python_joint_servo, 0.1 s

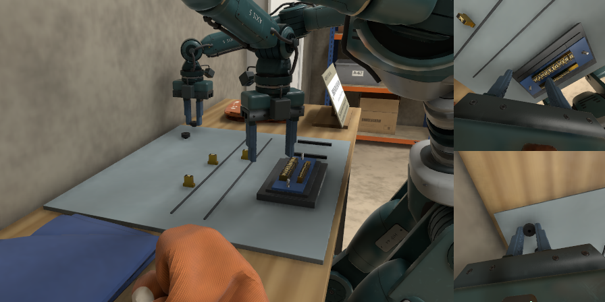R joints 80 28 -97 54 -90 76 -64, 598 -243 39, 0 0 -100, -100 -1 0, 24. L joints 103 28 -118 134 -97 66 -126, 275 88 91, 0 0 -100, -78 -63 1, 68. Torso joints 393. Base. Camera 98 796 355, 33 -88 -34, -94 -35 -1
right.servo_j([1.405, 0.492, -1.685, 0.951, -1.576, 1.324, -1.115])
right.gripper.move(0.024)
left.servo_j([1.802, 0.483, -2.068, 2.342, -1.692, 1.147, -2.204])
left.gripper.move(0.068)
torso.move(0.393)
base.move(0.000, 0.000, 0.000)

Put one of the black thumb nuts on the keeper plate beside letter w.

right.servo_j([1.470, 0.552, -1.684, 1.145, -1.578, 1.380, -1.016])
right.gripper.move(0.020)
left.servo_j([1.827, 0.619, -2.106, 2.308, -1.672, 1.142, -1.928])
torso.move(0.392)
